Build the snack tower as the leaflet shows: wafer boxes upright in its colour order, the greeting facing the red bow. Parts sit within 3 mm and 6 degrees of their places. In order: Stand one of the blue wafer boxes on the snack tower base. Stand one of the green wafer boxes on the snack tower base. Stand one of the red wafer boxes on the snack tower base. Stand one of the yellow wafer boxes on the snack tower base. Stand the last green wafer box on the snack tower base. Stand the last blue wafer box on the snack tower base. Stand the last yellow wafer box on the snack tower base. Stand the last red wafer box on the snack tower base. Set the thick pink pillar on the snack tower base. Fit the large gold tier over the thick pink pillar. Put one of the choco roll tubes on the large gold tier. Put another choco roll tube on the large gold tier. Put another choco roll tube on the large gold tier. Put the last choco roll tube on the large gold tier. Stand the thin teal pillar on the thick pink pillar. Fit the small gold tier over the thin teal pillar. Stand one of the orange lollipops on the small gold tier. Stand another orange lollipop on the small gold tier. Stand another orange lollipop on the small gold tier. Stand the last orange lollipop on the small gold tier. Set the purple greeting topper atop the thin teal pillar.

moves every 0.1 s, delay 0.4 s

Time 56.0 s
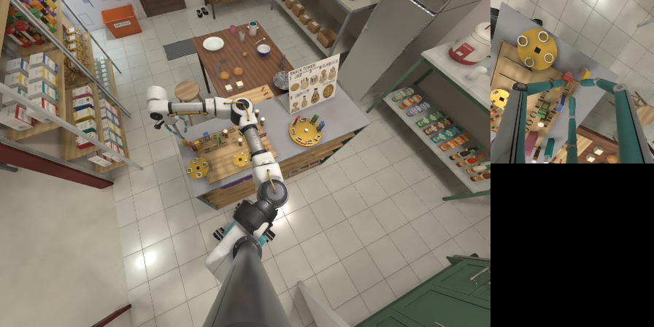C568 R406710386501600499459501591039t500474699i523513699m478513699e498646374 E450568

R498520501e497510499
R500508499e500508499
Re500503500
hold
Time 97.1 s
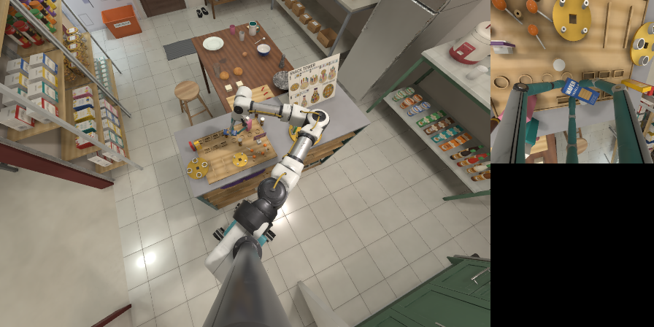C568 R485726402479597492403480510033t500477698i520511699m480511699e580651362 E450568

R532492504517487489500
R532495504516488488500
R531497504516488487500
R531499505515488487500
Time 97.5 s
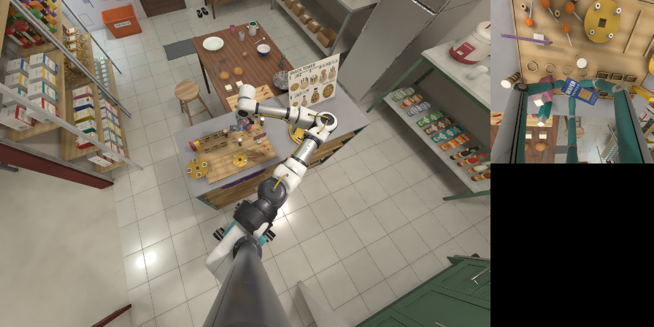C568 R496718405489599510401490493033t500476699i520511699m480511698e587650358 E450568

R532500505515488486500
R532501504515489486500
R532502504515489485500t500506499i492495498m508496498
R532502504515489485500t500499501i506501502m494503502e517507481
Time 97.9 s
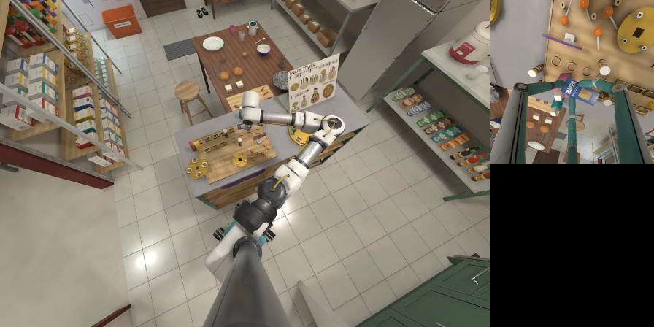C568 R507716408499596528402505478033t500476699i520511699m480511698e592649353 E450568

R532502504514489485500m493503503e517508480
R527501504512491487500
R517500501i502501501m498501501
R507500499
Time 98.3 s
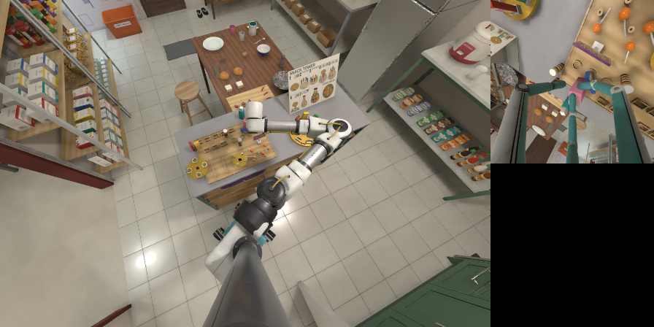C568 R519716412509589544409525468021t500480698i513509697m488508697e598647347 E450568

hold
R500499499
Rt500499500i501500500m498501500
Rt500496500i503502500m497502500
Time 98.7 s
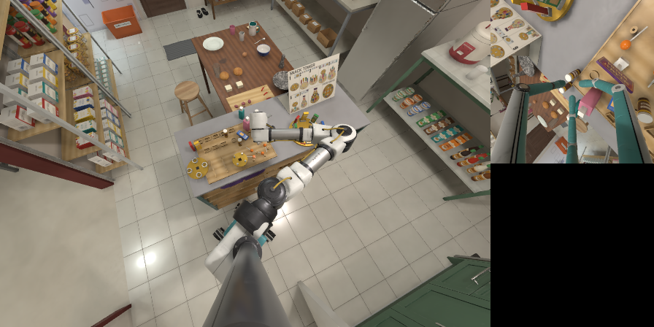C568 R528716415516580558418543463032t500477699i520511699m481511699e602649342 E450568

hold
Ri502501500m498501500
hold
hold
R499488498500499500500t500496500i504502500m496502500
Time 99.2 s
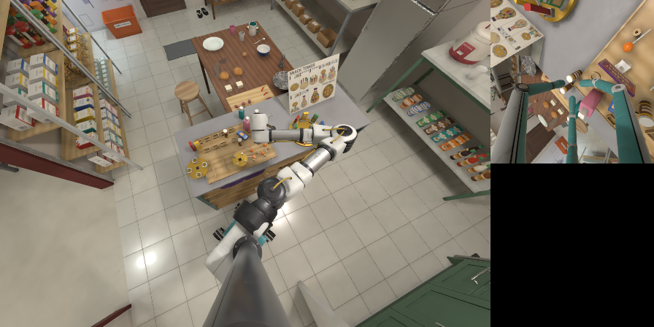C568 R529717415517579558418544463036t500476699i521512700m479512700e602649342 E450568

R496479497498498500500t500490500i508505500m492505500
R487483496493495502500t500490500i509505500m491505500
R476495495487492503500
R468508494483489504500
R464516493482488505500
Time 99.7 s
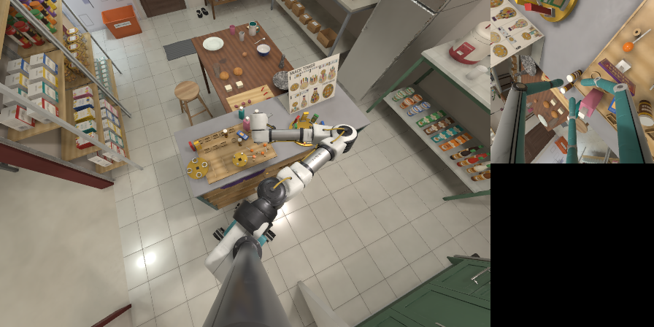C568 R529715415516580558418544463045t500471699i525514700m475515700e602649342 E450568

R464519493482487506500
R465521493482487507500
R465524493482486508500
R465529493483486508500
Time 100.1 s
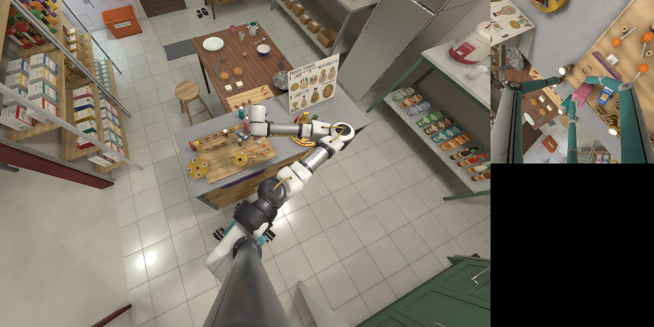C568 R521715413509588547421535450062t500463699i532519700m468519700e600649344 E450568

R467537493485487508500
R472543494487488508500
R481542495491492506500
R490535497
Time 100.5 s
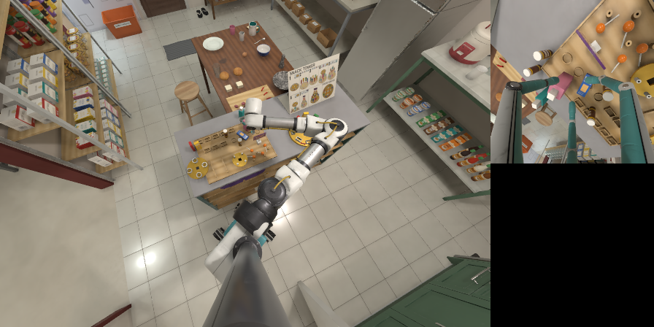C568 R508723409496596528428517432062t500462699i532519700m467519700e595650350 E450568

R496521497498498502500
hold
hold
hold
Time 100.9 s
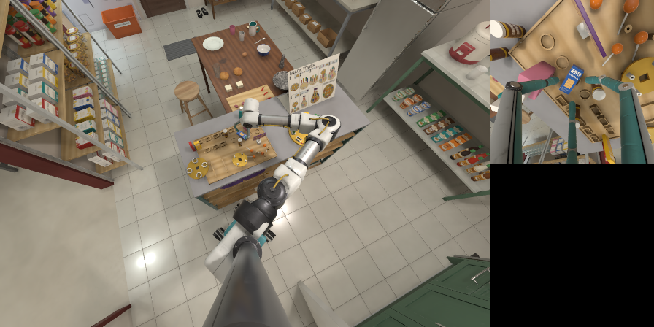C568 R499737407486598513437501423062t500462699i532519700m467519700e590651355 E450568

R500499499
hold
R500502499
R500508499
R500514499
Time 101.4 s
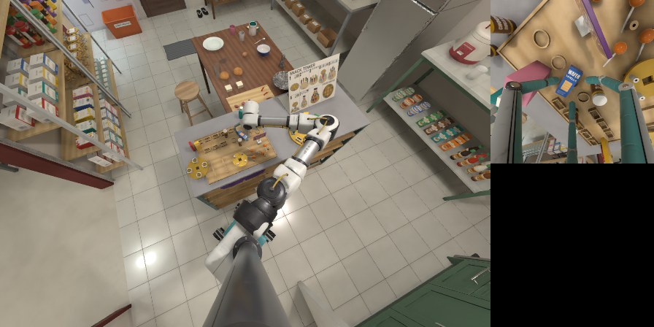C568 R498741406485598512438499422062t500462699i532519700m467519700e589651356 E450568

R500517499
R500518499
R500517498
R500513498
R500507499
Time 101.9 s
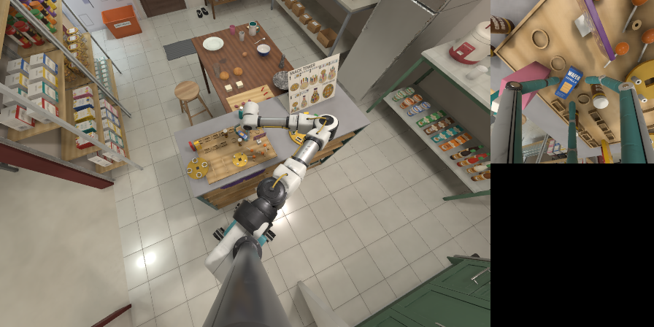C568 R498743406485598511438499422062t500462699i532519700m467519700e588651356 E450568

hold
hold
Rt500505500i495497500m505497500
Rt500511500i490494500m510494500
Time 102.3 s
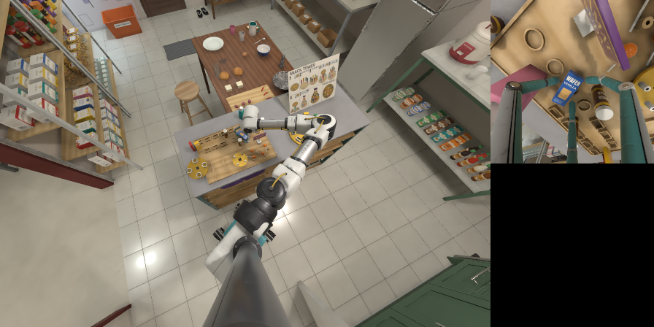C568 R498750407485598511438500422062t500462699i532519700m467519700e587652357 E450568

Rt500512500i489494500m511494500
Rt500512500i489494500m511494500
Rt500501499i499498499m502498499
Rt500505498i496495498m504495498
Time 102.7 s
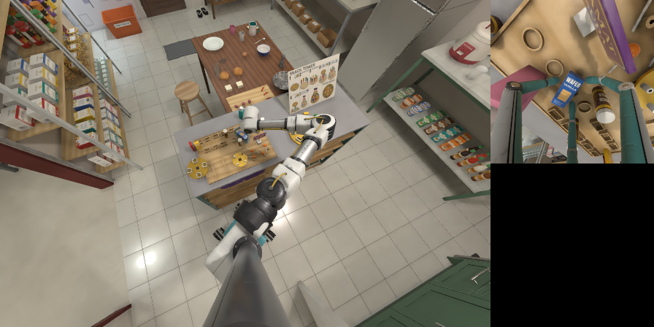C568 R498751407485598512438500422060t500464699i531518700m468518700e587652357 E450568

Rt500510497i493491496m507491496
Rt500514496i490491496m510490496
Ri491491497m508491497
Rt500512497i494491498m505492498
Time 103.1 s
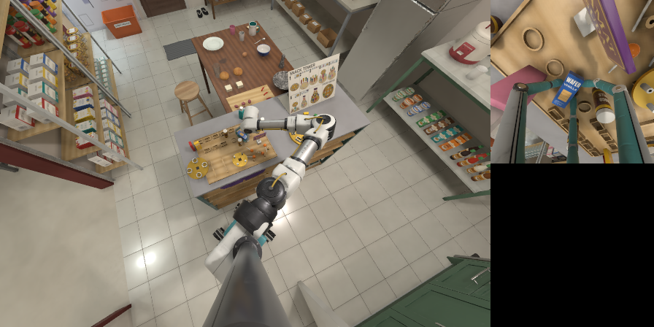C568 R498751407485598512438500422040t500471700i521515700m479515700e587652358 E450568

Ri498491498m503490498
Ri498490498m503489498
hold
Ri499490499m502490498
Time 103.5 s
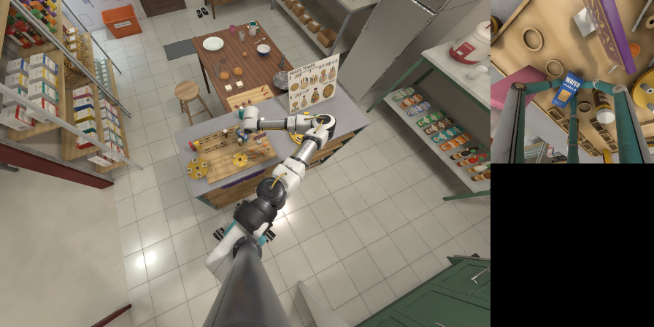C568 R498751407485598512438500422035t500471699i516513698m483513698e587652357 E450568

R500496498
R500486498
R500472498t500513497i500491499m501490499
R501455499501500499500
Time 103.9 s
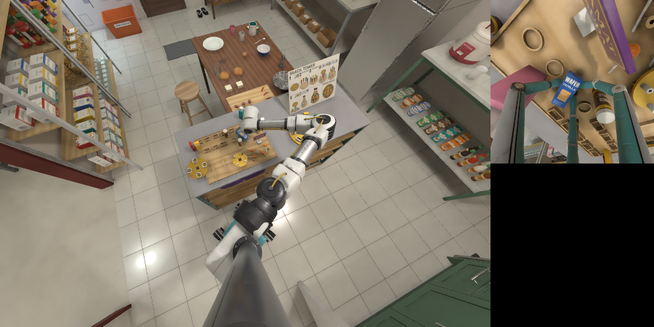C568 R498751407485598512438500422035t500470699i517512698m482512698e587652357 E450568

R503442499502499498500e510497493
R506433499504496497500e511498491
R510432498506492496500e511498491
R515441499509488494500e513499490
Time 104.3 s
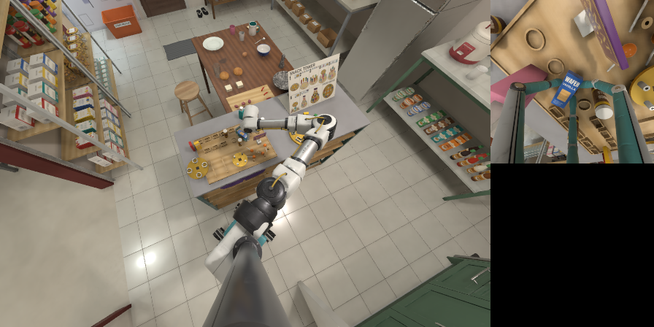C568 R498748406485598512438500422035t500470699i517511698m482512698e588651357 E450568

R519454499511486492500
R521472500513484490500
R522485500513484488500
R522494500513483487500
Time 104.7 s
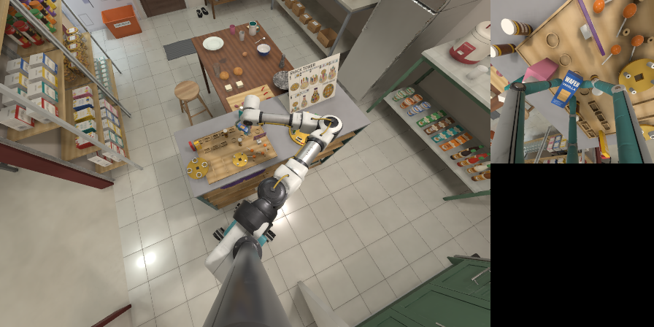C568 R500727407487598515441504420035t500470699i517511698m482512698e591650354 E450568

R523498499513484487500
R522499500512484487500
R523499499512484487500
R522499500512484486500
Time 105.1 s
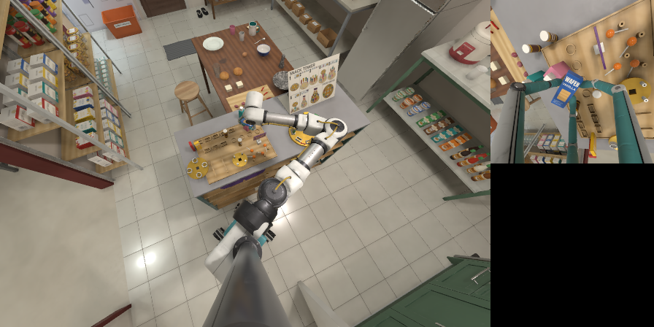C568 R507716408493596527457521412035t500470699i517511698m482512698e595650350 E450568

R522500500512484485500
R522499500511485484500e512497486
R523500500511485484500e512497484
R522499500510486484500
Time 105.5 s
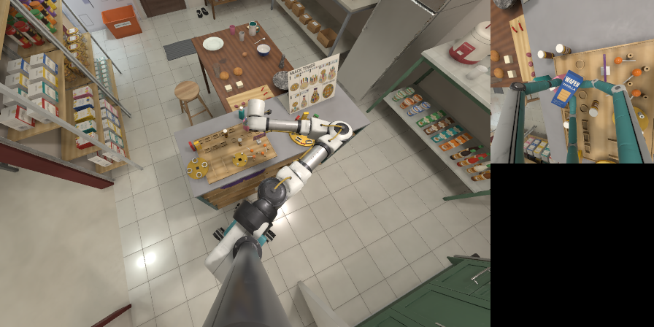C568 R515715410501592540479539411035t500470699i517511698m482512698e599649346 E450568

R522500499510486484500
R516499499508489487500
R511500499505493491500
R507499499503496494500
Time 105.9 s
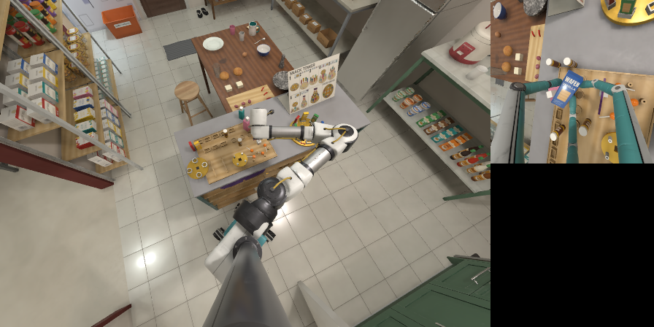C568 R523715411508585553503553415035t500470699i517511698m482512698e603648341 E450568

R505499499502497495500
R505499499502497496500
R506499500503497496500e506506493
R508498500503498496500e506524491
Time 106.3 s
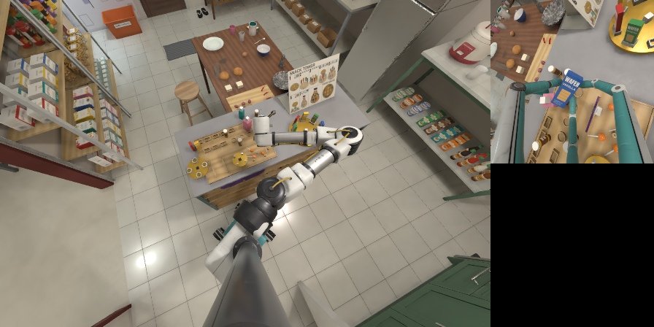C568 R529715412513578562523558422035t500470699i517511698m482512698e605646338 E450568

R507498500503498496500
R505499499502497495500
R506500499503495493500e503559486
R507500499504494492500e502575481
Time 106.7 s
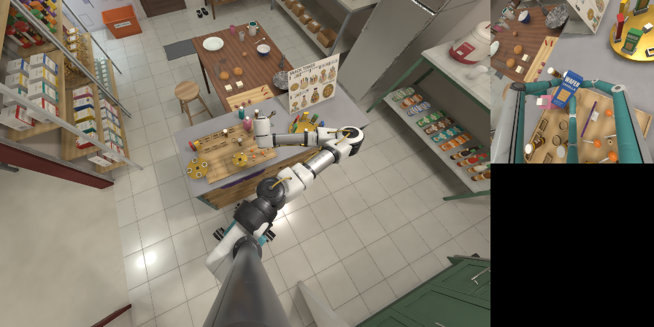C568 R531715412515576564528559424035t500470699i517511698m482512698e606645337 E450568

R509500499504494491500e503578478
R510502499505492488500e502562479
R513502499506490485500e504529481
R517502500507490482500e511493484
